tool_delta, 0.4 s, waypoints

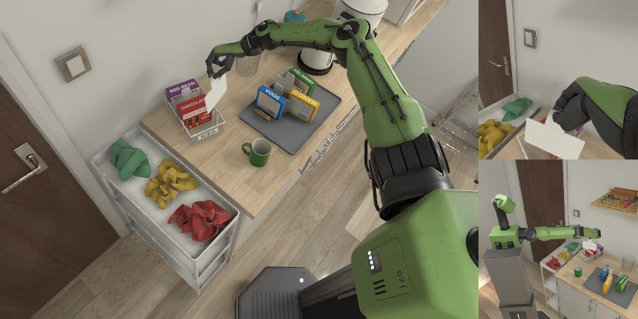R -7 745 769, -30 90 -31, -89 -15 43, 0, tips 17 46 120, 21 59 125, 4 57 123, -10 40 66. Base. Camera 1049, 9 85 51, 100 -10 0

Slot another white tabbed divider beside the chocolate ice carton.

R515553516461489544500t502513494i500493498m501496498r500500500 B500500500
